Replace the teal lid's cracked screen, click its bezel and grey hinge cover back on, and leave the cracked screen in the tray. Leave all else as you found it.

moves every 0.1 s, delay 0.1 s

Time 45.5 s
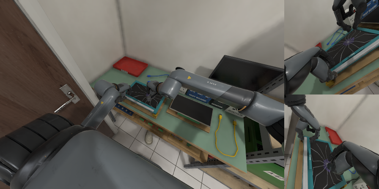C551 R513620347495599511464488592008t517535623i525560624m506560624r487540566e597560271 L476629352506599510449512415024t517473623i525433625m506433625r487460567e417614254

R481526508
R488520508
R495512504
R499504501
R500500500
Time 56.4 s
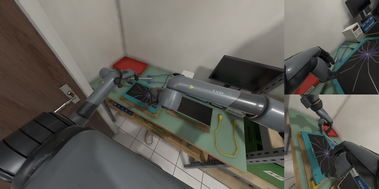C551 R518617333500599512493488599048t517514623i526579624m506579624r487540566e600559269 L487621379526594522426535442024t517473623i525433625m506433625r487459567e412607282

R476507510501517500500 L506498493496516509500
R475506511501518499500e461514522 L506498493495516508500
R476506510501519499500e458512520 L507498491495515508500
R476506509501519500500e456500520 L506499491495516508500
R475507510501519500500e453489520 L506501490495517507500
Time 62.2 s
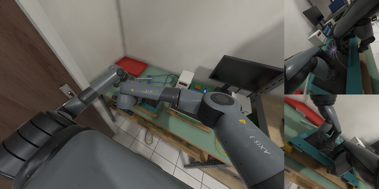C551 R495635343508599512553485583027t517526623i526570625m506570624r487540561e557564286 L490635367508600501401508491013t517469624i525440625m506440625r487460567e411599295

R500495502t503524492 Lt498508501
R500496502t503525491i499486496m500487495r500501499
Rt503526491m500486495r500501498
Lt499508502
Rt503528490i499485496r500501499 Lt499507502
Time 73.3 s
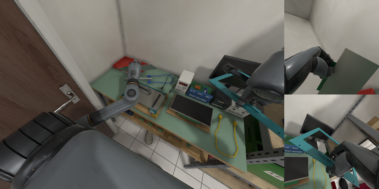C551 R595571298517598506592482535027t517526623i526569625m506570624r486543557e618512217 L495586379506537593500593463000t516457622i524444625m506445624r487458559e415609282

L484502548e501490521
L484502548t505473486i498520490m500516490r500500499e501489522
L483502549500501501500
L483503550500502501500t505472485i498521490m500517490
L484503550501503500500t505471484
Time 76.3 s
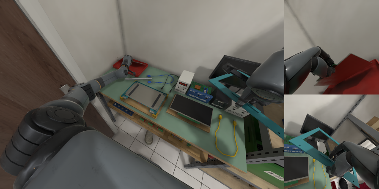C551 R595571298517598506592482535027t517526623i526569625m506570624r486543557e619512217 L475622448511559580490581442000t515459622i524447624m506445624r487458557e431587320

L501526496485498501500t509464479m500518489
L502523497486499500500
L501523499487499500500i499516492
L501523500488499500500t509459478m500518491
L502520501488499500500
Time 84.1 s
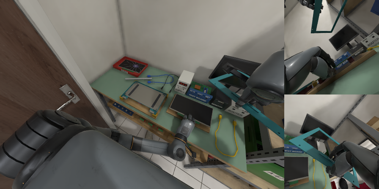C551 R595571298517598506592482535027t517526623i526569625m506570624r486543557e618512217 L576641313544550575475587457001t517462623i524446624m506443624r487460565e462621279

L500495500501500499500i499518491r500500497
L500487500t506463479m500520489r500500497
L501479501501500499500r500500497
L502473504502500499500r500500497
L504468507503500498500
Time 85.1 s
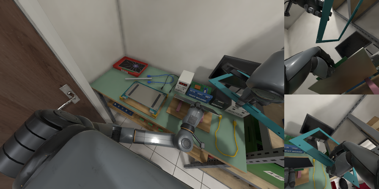C551 R595571298517598506592482535027t517526623i526569625m506570624r486543557e618512217 L580615321547539579480592466000t516457621i524445624m506445624r487459557e463619284

L493461504502500499500
L478467506t506471484i498522489m500519488r500499499
L464478511
L455489515
L451496518501500499500
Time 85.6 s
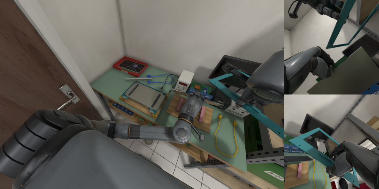C551 R595571298516598506592482535027t517526623i526569625m506570624r486543557e618512217 L567598326548538579481593468000t516457620i524444625m506445625r486457556e452618289

L451498518
L451498518502499499500
L451498518e449481507
L451498519
L451499519501500499500
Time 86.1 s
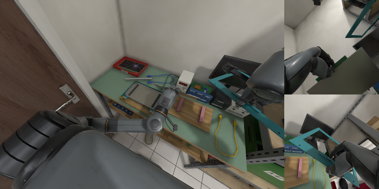C551 R595571298516598506592482535027t517526623i526569625m506570624r486543557e618512217 L544597335548536580482593469000t516457620i524444625m506445625r486457556e429612291

L450499519
L451498518t506472485m500520487
L451498518e457457500
L451498519502499500500e461451501
L453502518
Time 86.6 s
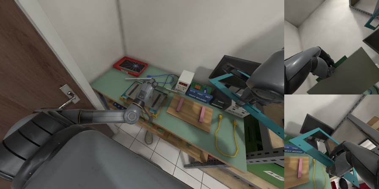C551 R595571298516598506592482535027t517526623i526569625m506570624r486543557e618512217 L517596345549536580482593469000t517457621i524444625m506446624r486457556e403593291

L458508516501499499500
L469515512
L484520507
L494518503
L499509501501500500500
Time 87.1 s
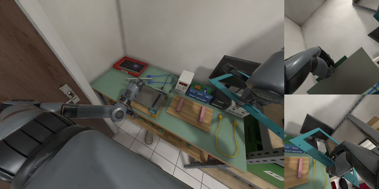C551 R595571298517598506592482535027t517526623i526569625m506570624r486543557e618512217 L501603351549535580482594470000t517457621i524445625m506446624r486457556e392577290

hold
hold
L499499499
Lt505473485i498523488
hold
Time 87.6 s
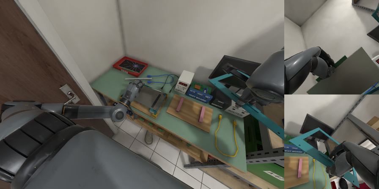C551 R595571298517598506592482535027t517526623i526569625m506570624r486543557e618512217 L501605351549534580482594471000t517457621i524445625m506446624r486457556e393578290

hold
L503504502502502502500
L506509504504503504500
L505511503503503504500
L502512500
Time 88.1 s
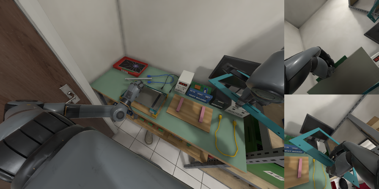C551 R595571298517598506592482535027t517526623i526569625m506570624r486543557e618512217 L502607353550534580478594474000t517457621i524445624m506446624r486457556e393579291

L497514495499500502500
L494516490496499503500t505473486m500520486
L493518487494498504500
L493520487493498505500
L494522489491498506500
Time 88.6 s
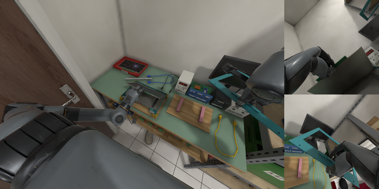C551 R595571298517598506592482535027t517526623i526569625m506570624r486543557e618512218 L500616349547541578473591468000t516458621i524446624m506446624r486457556e393580289

L495523491490498506500
L496523493490497506500t506470484i498521489m500518488
L497523495490497506500e500503498
L498522497490498505500
L499521498491498505500t506466482i499518491m500517489
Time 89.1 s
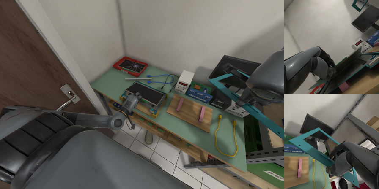C551 R595571298517598506592482535027t517526623i526569625m506570624r486543557e618512218 L497628344538559571465581452000t517462623i524448623m506447623r486457556e392580286

L500518499493499504500t506464481i499516492
L500516500494499503500
L500513500
L501512501497499502500t506460479m500516490
L501511501497499502500
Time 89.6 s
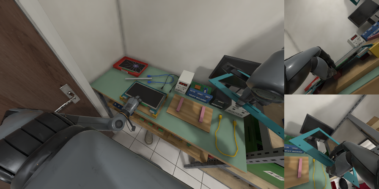C551 R595571298517598506592482535027t517526623i526569625m506570624r486543557e618512217 L497636343535566567464575445002t517467624i524449623m506447623r486457556e393583285

L500510501496500502500
L500508501t506457477m500515491
hold
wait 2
Lt506459478i499516492
L501508502497499503500t504467485i499509495m500509495r500501503
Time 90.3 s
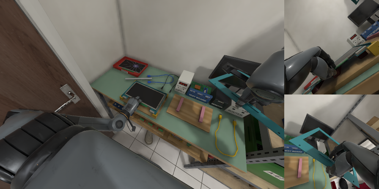C551 R595571298517598506592482535027t517526623i526569625m506570624r486543557e618512218 L497638343535566566464575444003t516467624i524448623m506447623r486457556e393584285

Lt502488496i500496500m500497500r500503506
Lt500504500i501488502m500489502r500501507
L501507502t500506500i501487502m500488503r500502507
Lt500508500i501489501m500490502r500500505
Lt500504500i501493500m500494501
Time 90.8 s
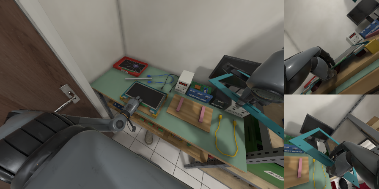C551 R595571298517598506592482535027t517526623i526569625m506570624r486543557e618512217 L497639342533568565463573443018t516470624i525436625m506435625r487460565e393584284

Lr500500501
L499500499i500499500m500501500
L495499493i500503500m500503500
L491496487
L492485489i500503500
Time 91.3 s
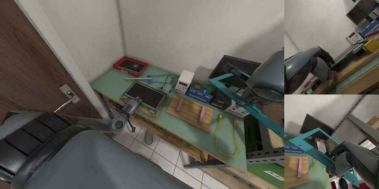C551 R595571298517598506592482535027t517526623i526569625m506570624r486543557e618512217 L495639341533569565463572442023t516472624i525432625m506433625r487460567e393584284

L496473494m500501499
L499471497
L500476499
L500486500
hold
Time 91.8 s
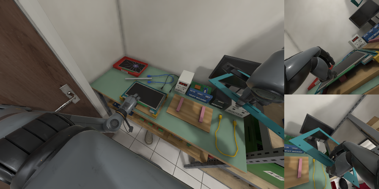C551 R595571298517598506592482535027t517526623i526569625m506570624r486543557e618512217 L494627338533569565462572442021t516472624i525434625m506435624r487460567e388574283

L500499500
hold
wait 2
R487506504500498500500 L496496509496502502500t500494500i500505500m500504500e499482510
R473513509500495500500 L492492520492503505500e497465517
R464519514500493500500 L489489529490504507500t500494500i500505500m500504500e499454520
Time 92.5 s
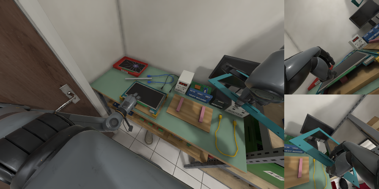C551 R593572299516598506591483536027t517526623i526569625m506570624r486543557e618512220 L493626340533571563461571441019t517471624i525435625m506436624r487460567e388571285

R459521516500492500500t503517496i500490497m499491497e489496542 L487488533488504508500t500496500i500504500m500504500e502444521
R457522515500491501500e486497544 L485488536487504509500t501496499m500501500
R457522514501491501500 L483489538487503509500t502487496i499507498m500506498r500500498
R458522513501491501500 L480492540487500508500t500498499i500502499m500501500r500500501
R457522514500491500500 L477495543487498506500t500493498i500504499m500503499r500500499
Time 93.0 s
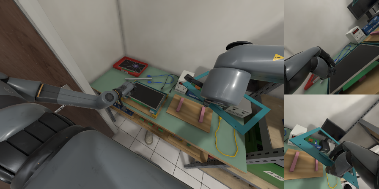C551 R572583307515599509585483550027t518525624i526569624m506569624r486543557e612511242 L485621357524587543447549430002t517461623i524443624m506441624r487460566e390543295

R457522515500491500500 L475500543488497504500t499506502i500498501m500499501r500500501
R456522515500491501500 L475504542489496503500
R457521514500491501500 L479505534492496502500
R457521514501491501500 L485504524495497502500i500499500
R458522514501491501500 L492502512
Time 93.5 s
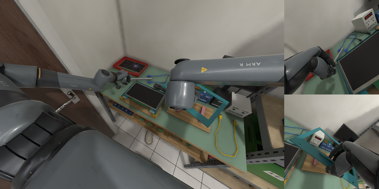C551 R548595315513599510576484563027t518525624i526569624m506569624r486543557e598517264 L473622378515596524448528419004t517463623i524443625m506442624r487460567e393539298

R458522514501491500500 L497500504499499501500
R458522514501491500500
R457521514501491501500 L500500499
R458521515500491501500t501518495i500490497m499492497
R458522515500491501500
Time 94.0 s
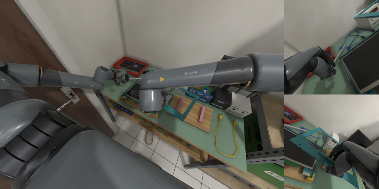C551 R525608323510599513564483575027t518525624i526569624m506569624r486543557e580525279 L470622381513597522449525418005t517464624i524443624m506442624r487460567e393539299

R460522516501492501500
R463522517501493500500
R468523520501495500500
R472524522
R476524522
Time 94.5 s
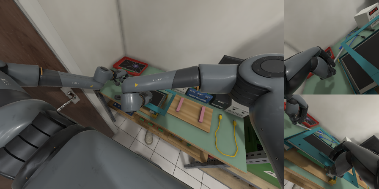C551 R503620333509599514554484583027t517525624i526569624m506569624r486543557e562536286 L470622381513597522449525418005t517464624i524443624m506442624r487460567e393539299

R481523519e480528502
R489521512e492529500 Le500499500
R497517505e502526499
R501509502e504517499
Re505510499
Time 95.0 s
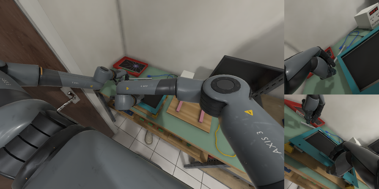C551 R494633341508599514553484583027t517525624i526569624m506569624r486543557e553551287 L470623381513597522449526418005t517464624i524443624m506442624r487460567e393539299

R501501500
R500500500
hold
hold
hold
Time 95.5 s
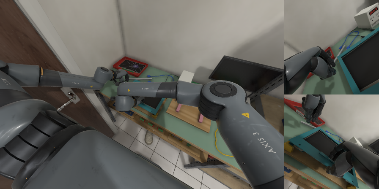C551 R495634341508599514554484583027t517525624i526569624m506569624r486543557e554554287 L470623381513597522449525418005t517464624i524443624m506442624r487460567e393539299

R501502502499499500500
R501504504e500508500
R500504505498500499500e500510499
R500504504e502511498
R501503502e503510498
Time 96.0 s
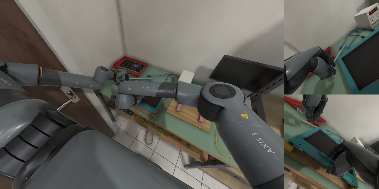C551 R495635343509599512553485584027t517525624i526569624m506569624r486543557e554555287 L470622381513597522449525418005t517464624i524443624m506442624r487460567e393539299

R501502501i500491498m499492497e502506499
Re502504499
hold
hold
hold
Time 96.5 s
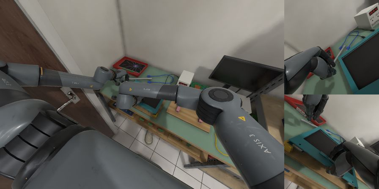C551 R495636343509599512553485584027t517525623i526569624m506569624r486543557e555559286 L470622381513597522449526418005t517464624i524443624m506442624r487460567e393539299

R500501500t501509498i500495499m500496499 L501501502
Rt500499500i500499500m500499500 L502502504
Ri500501500m500501500 L502503505
Rt500499500i500502500m500502500 L502504504
Rt500499500i500503500m500503500 L502503504
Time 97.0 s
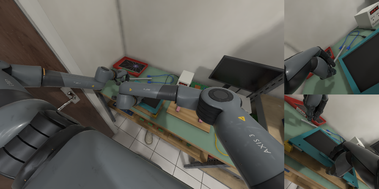C551 R495636343509599512553485584030t517523624i526570624m506570624r486543557e555559286 L471624383513597522449525418005t517464624i524443624m506442624r487460567e393541300

R500499500t500498500i500503500m500503500 L502503504
R500493500t500493500i501506500m500506500r500499504 L502502505501499500500
R501487500t500494500i500504500m500504500r500499505 L502503504
R501485500r500499505
R500487500i500501500r500499505
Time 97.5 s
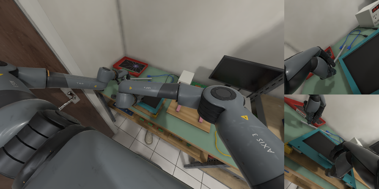C551 R495633343509599512553485584043t517517624i526576624m506576624r487542561e555558286 L472625385513597522450526417005t517464624i524443624m506442624r487460567e394545301

R500492500r500499504
R500496500r500499504
hold
hold
hold
R513499499501497500500t500506500i500495500m500495500
